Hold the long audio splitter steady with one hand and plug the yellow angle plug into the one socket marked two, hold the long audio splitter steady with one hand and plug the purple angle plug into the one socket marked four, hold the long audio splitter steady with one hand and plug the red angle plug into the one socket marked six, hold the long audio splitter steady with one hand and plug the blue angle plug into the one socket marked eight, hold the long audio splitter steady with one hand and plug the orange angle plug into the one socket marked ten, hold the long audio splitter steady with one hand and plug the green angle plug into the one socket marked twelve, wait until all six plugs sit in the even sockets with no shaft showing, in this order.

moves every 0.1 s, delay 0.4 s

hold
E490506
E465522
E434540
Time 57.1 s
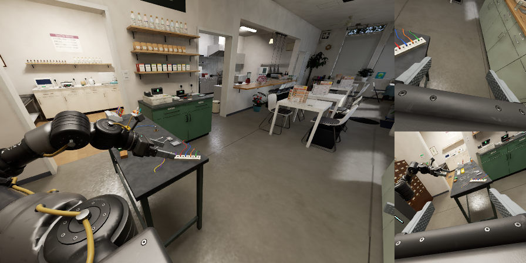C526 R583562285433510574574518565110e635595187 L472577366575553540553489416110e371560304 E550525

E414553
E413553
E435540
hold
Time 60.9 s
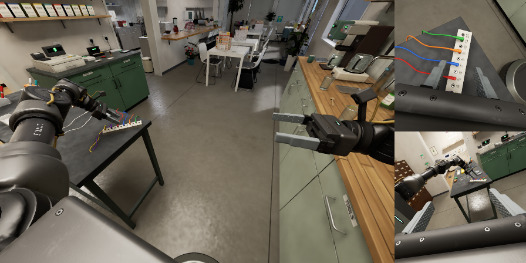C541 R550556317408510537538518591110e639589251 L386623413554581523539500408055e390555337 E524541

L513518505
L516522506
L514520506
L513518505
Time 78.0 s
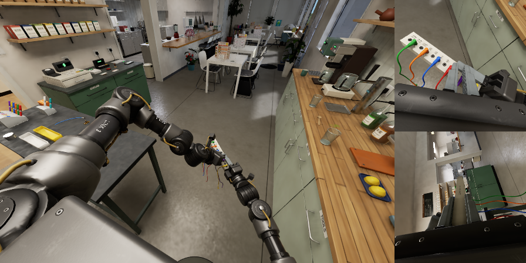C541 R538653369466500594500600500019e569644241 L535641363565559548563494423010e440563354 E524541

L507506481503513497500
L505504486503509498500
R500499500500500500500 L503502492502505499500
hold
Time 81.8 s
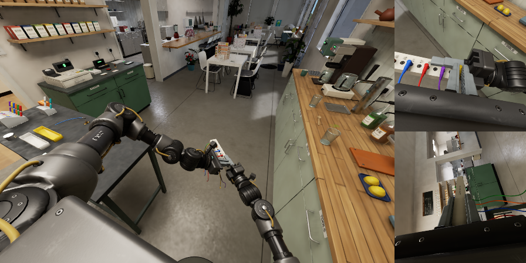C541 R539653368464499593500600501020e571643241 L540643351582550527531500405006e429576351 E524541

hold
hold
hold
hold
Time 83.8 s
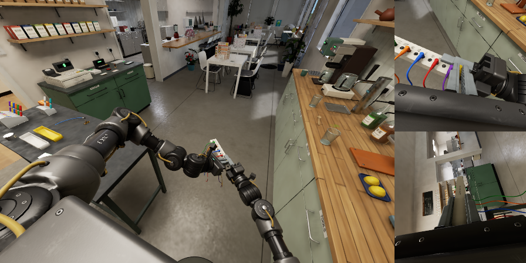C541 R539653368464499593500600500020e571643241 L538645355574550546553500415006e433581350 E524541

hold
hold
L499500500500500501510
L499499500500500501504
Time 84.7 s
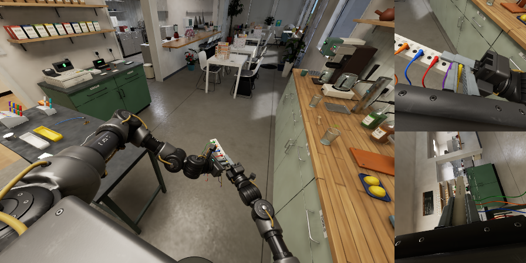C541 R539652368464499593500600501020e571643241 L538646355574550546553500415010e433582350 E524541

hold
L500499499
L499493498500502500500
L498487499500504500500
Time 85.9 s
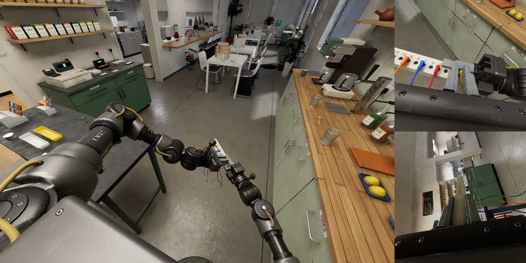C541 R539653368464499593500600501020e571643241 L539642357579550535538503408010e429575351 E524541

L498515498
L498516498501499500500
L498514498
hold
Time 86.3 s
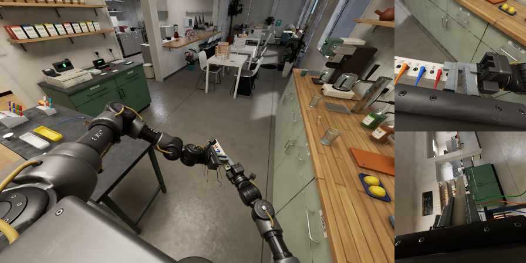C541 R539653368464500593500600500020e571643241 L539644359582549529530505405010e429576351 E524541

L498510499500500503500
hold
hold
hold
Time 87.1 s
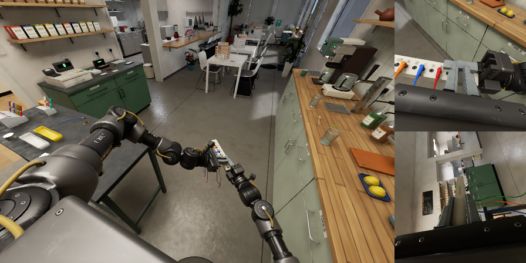C541 R540654368464499593501600502020e571643241 L539646359584545530531505405010e429579350 E524541

L493499503
L497500501498502500500
hold
hold
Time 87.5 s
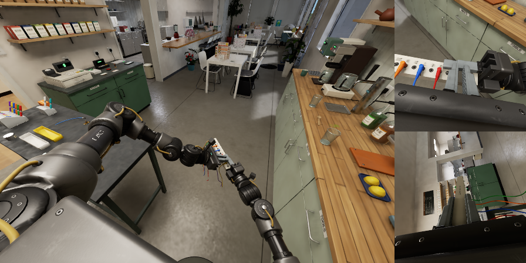C541 R539652368464498593499600501020e571643241 L539644359583549527529504404010e428575351 E524541

L500499499
hold
hold
L500499500
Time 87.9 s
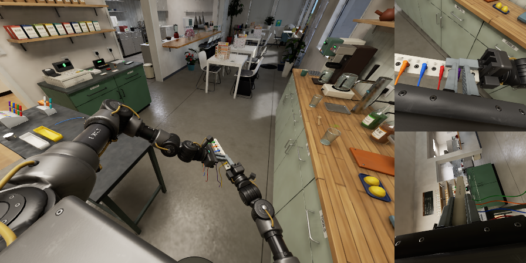C541 R539652368464499593500600501020e571643241 L537644359584550521524500403010e427573351 E524541

hold
hold
hold
hold
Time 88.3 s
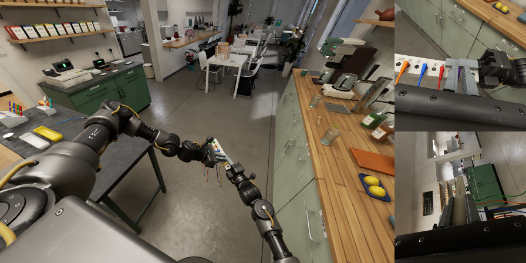C541 R539653368464499593500600501020e571643241 L537644359584550521524500403010e426573351 E524541

hold
L500504499
L500508499
L500509499
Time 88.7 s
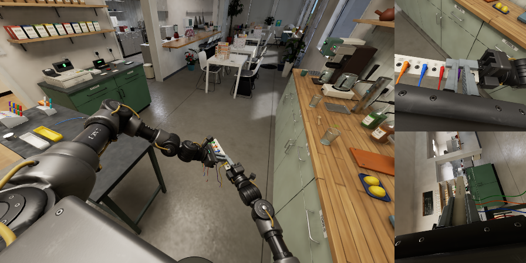C541 R539653368464499593500600500020e571643241 L537644359584550521524500403010e426573351 E524541

L500507500
L500504500
hold
L500500499
L500500499500501500490
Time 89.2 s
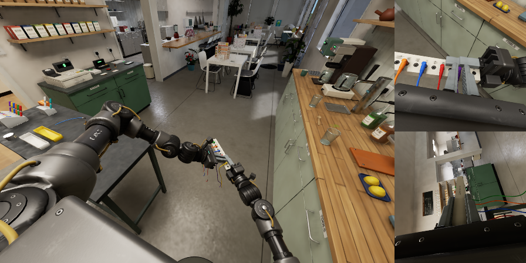C541 R539653368464499593500600500020e571643241 L537646359584550521524500403010e427575351 E524541

hold
L499500500500500500500
hold
hold
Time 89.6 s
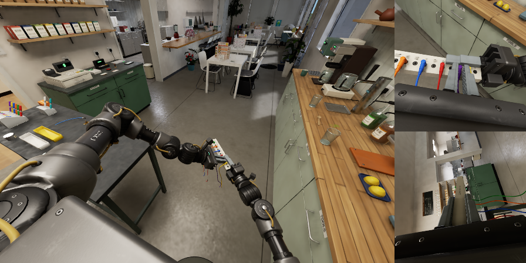C541 R539653368464499593500600501020e571643241 L537647359584550521524500403010e427576350 E524541

hold
L500496500
L501493500500500501500
L501491500
L501490499
L500489499
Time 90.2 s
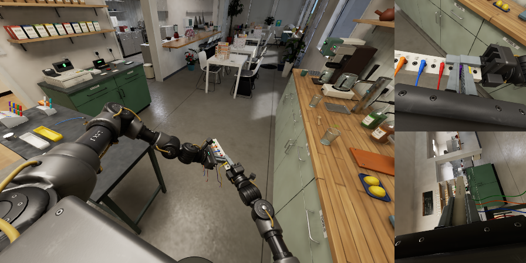C541 R539653368464499593500600501020e571643241 L537647359584550520524500403006e427575350 E524541

L499490499501500498500
L499495499
hold
hold
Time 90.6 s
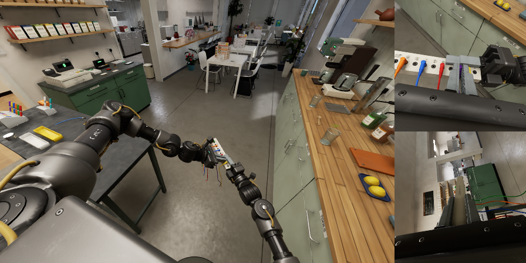C541 R539652368464499593499600501020e571643241 L537646360583551520524500403006e427573351 E524541

hold
hold
hold
hold
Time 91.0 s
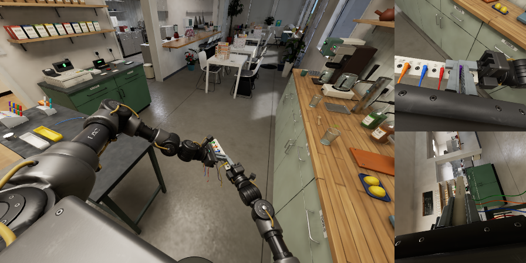C541 R539653368464499593500600500020e571643241 L537643359584550521524500403006e426573351 E524541

L498499504500492500500e501501500
L497499508499484500500e503503500
L497500508500481500500
L497500507500481500500
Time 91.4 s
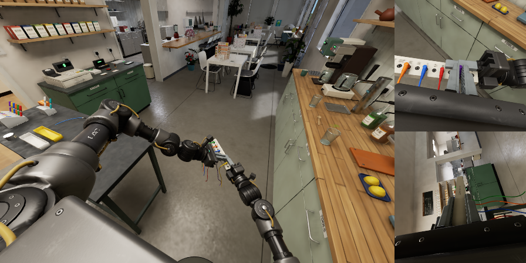C541 R539653368464499593500600501020e571643241 L537643359584550521524500403006e426573351 E524541

L498501505500486500500
L499501503500492500500
L500503500
L500503499500499500500
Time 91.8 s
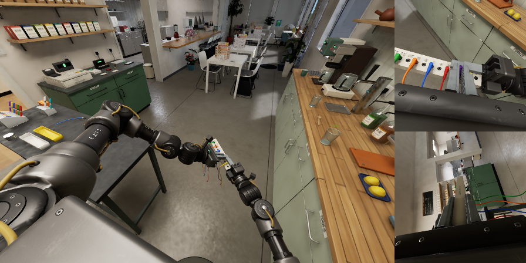C541 R539653368464499593500600501020e571643241 L536643362579550535540500408006e427574351 E524541

L500504500
L500506500
L499507499
L499508499
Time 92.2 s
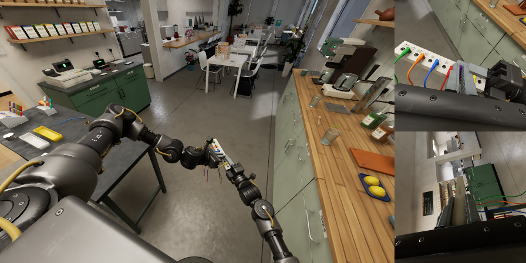C541 R539653368464499593500600500020e571643241 L535644363574550545552499415006e429577350 E524541

hold
hold
hold
L500500500500500501510
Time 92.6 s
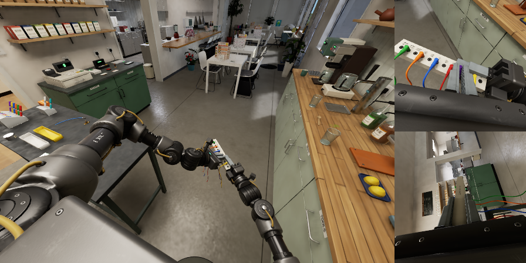C541 R539653368464500593500600500020e571643241 L536645363574550545552499415006e429579350 E524541

L500499500500500501504
hold
hold
hold
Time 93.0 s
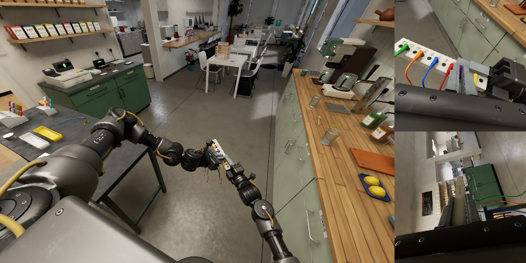C541 R539653368464500593500600500020e571643241 L535646363574550545552500415008e429580350 E524541

hold
hold
hold
L498492498500502500500
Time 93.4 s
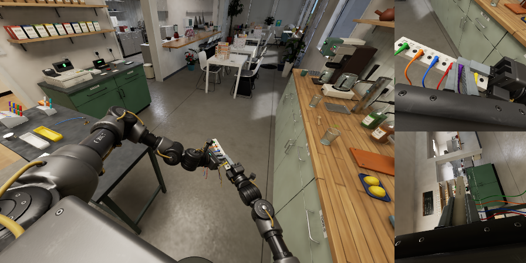C541 R539653368464499593500600501020e571643241 L536646363574550545552500415010e429579350 E524541

L497486498500504500500
L499488503501509501500
L502495507503513501500e497484503
L504499510504514501500e501486503
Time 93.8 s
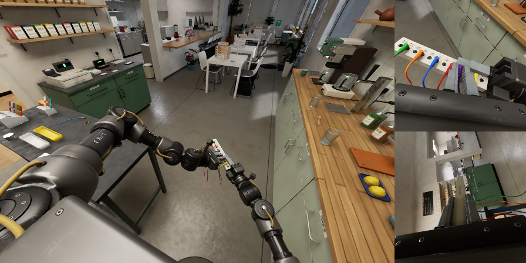C541 R539653368464499593500600501020e571643241 L535645363574550545552500414010e429578350 E524541

L504500509503513501500e501491502
L502503506502509501500
L500507502
L499511499500501499500
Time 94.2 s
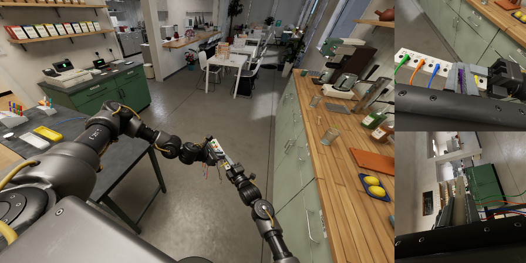C541 R539653368464499593500600501020e571643241 L536642365579550536540503408010e427574351 E524541

L498513498
L498515499499500499500
L498516498
L498514498500500500500
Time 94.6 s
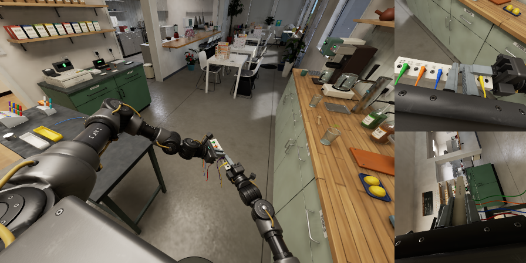C541 R540653368464500593500600500020e571643241 L536644367582549529530505405010e427572351 E524541

hold
hold
L498510498
hold
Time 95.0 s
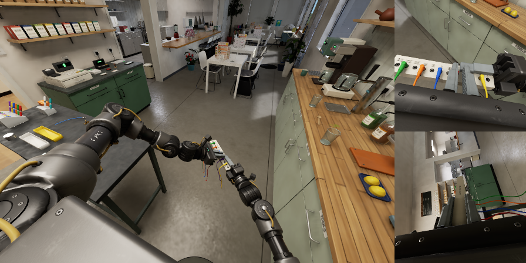C541 R540654368464501593501600499020e571643241 L536646367584547528530503405010e427576350 E524541

hold
L498509498500499504500
L499500499500499505500
L500492499500500506500
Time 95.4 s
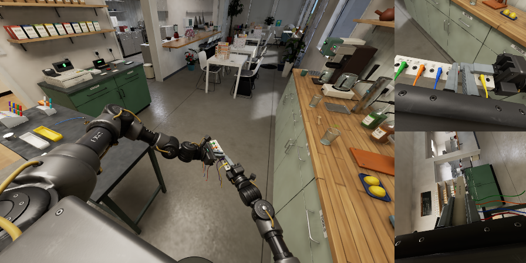C541 R540654368464501593501600499020e571643241 L536646367585545528530503405010e426577350 E524541

L497493500497504504500
L493497501495507502500
L492500502496506500500
hold
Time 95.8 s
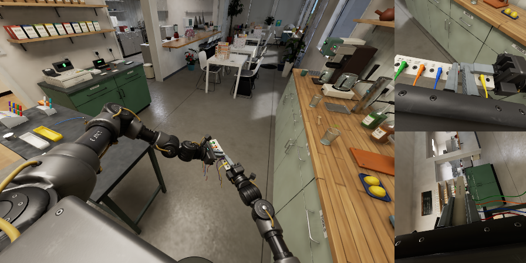C541 R539652368464500593500600501020e571643241 L536645367583547529531504405010e426576350 E524541

hold
hold
L501499500
hold
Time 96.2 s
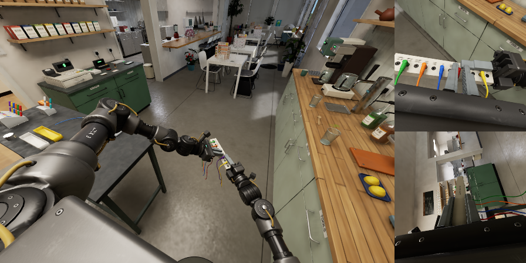C541 R539652368464499593500600501020e571643241 L534644368584550520524500403010e425572350 E524541

hold
L500502500
L500505500
L500507500
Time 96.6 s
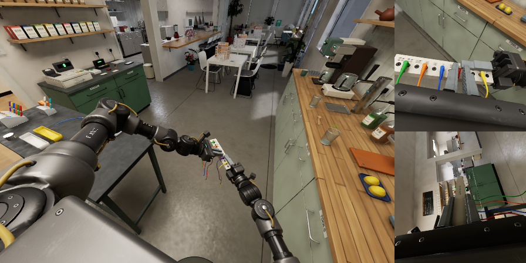C541 R539652368464499593500600501020e571643241 L534644368584550520524500403010e424572351 E524541

L500507500
L500505499
hold
hold
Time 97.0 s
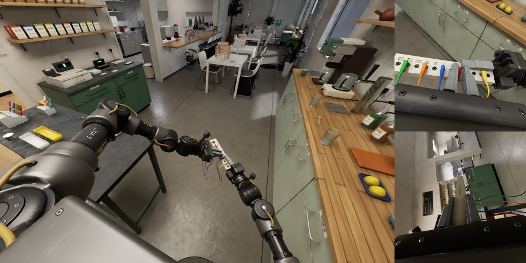C541 R539652368464499593500600501020e571643241 L534645368584550520524500403010e425572351 E524541

L500500500500499500490
hold
hold
hold
hold
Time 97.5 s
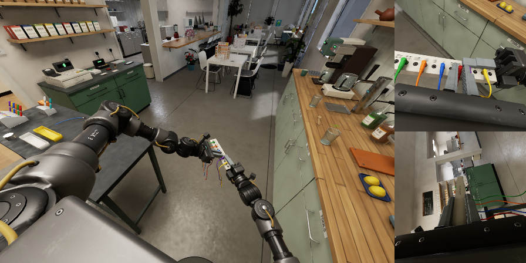C541 R539653368464499593500600500020e571643241 L534647368584550520524500403010e425574350 E524541

hold
hold
L500496500501500501500
L501493500
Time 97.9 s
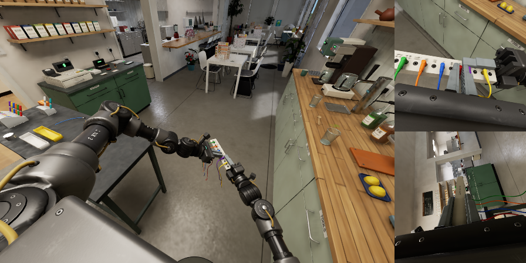C541 R539653368464499593500600500020e571643241 L534647368584550521524500403006e425574350 E524541

L501490500501500501500
L501490500
L500489500500500498500
L500490500
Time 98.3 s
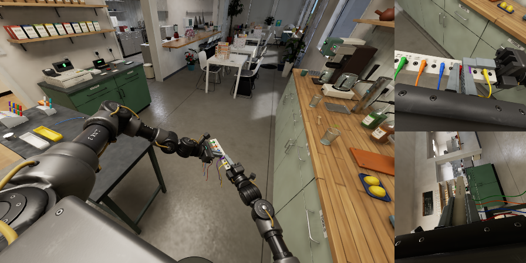C541 R539652368464499593499600501020e571643241 L534647368584551521524500403006e425573351 E524541

L499493499
L499499498
Le503497501
hold
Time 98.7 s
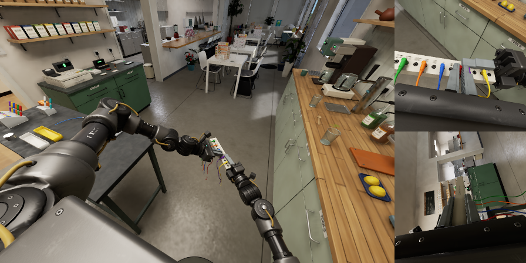C541 R539651368465498593499600502020e571643241 L534644368583551521524501403006e425571351 E524541

hold
hold
hold
L500500500500499500500
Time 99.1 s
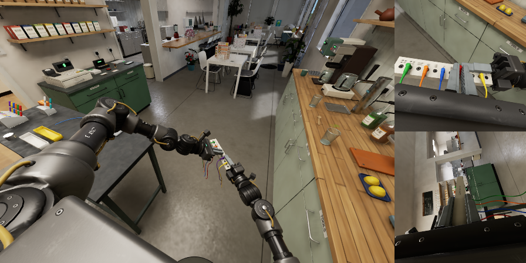C541 R539653368464499593500600500019e571643241 L534642368584550521524500403006e425570351 E524541

L499500503499492500500
L498500506499485500500
L497500508500481500500
L497500508500481500500
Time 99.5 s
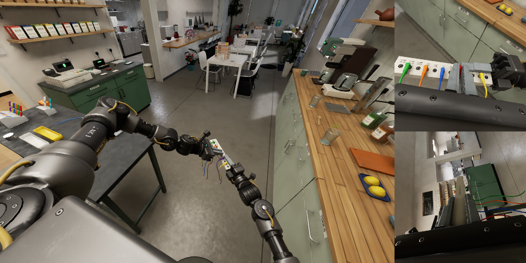C541 R539653368464499593500600500019e571643241 L534643368584550521524500403006e425570351 E524541

L498500505500486500500
L499501502500492500500
L500503500
L500503500501499500500
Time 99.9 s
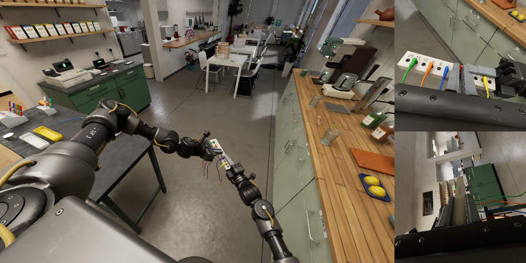C541 R539653368464499593500600501019e571643241 L533643370579550535540500409006e425572351 E524541

L500505500
L500507500500500500500
L500508499
L499508499499500500500
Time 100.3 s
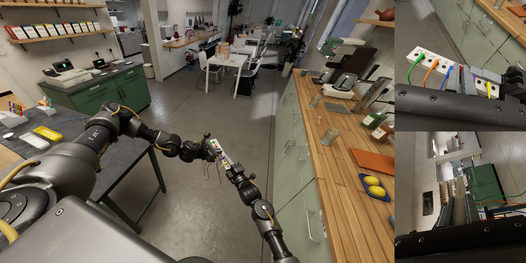C541 R539653368464499593500600501019e571643241 L533644372574550545553499415006e427575350 E524541

L499506499499500500500
hold
hold
L500500499500500501510
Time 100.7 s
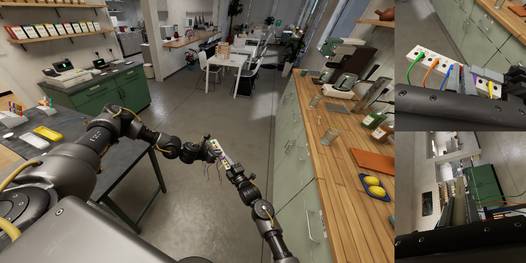C541 R539653368465501594500600499020e571643241 L533646372574550546553499415006e427577350 E524541

L500498499501500502504
hold
L501498500
hold
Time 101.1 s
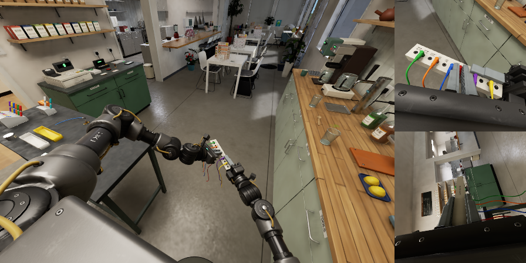C541 R539653368464500593500600500020e571643241 L533646372574549546553499415008e427577350 E524541

hold
hold
hold
hold
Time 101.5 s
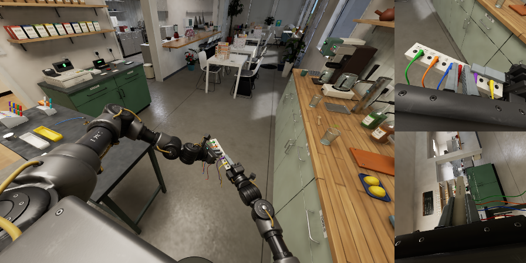C541 R539653368464499593500600501020e571643241 L533646372573550546553500415010e427577350 E524541

L500498499
L498493499500502500500
L497488499500505500500
L499490502501509500500e495486502
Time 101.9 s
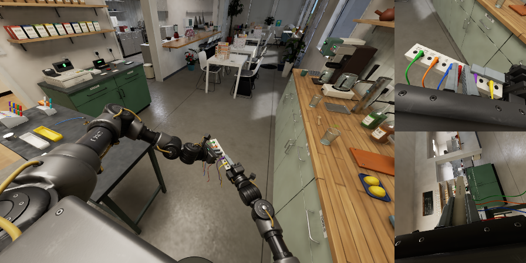C541 R539653368464499593500600501020e571643241 L533646372573550546553500415010e427577350 E524541

L502496507502512501500
L504499510503514502500
L504500510503514501500
L502504506502509500500
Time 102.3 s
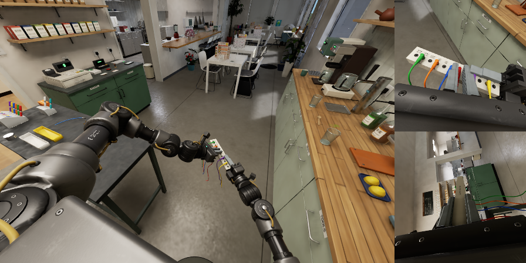C541 R539653368464499593500600501020e571643241 L532643371575550543549500413010e425575350 E524541

L500508502
L499512499499501499500
L498514499498500498500
L497517499498500498500
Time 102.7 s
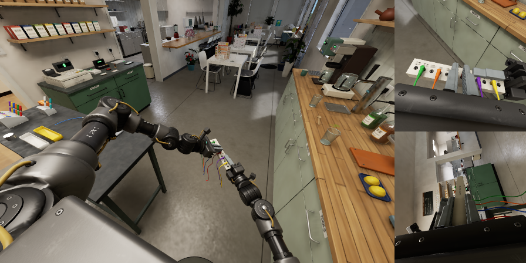C541 R539653368464499593500600500020e571643241 L534643375582550530532505405010e426571351 E524541

L497517498498500499500
L497515498
hold
hold
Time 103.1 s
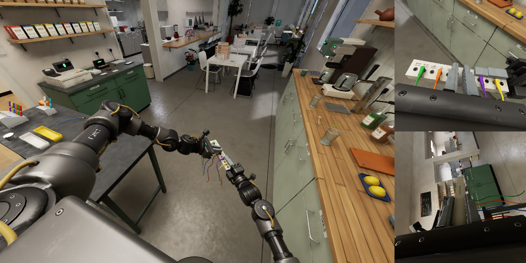C541 R539654368465502593501600498020e571643241 L534646376583547528531502405010e426574351 E524541

hold
hold
hold
L499499498502500506500
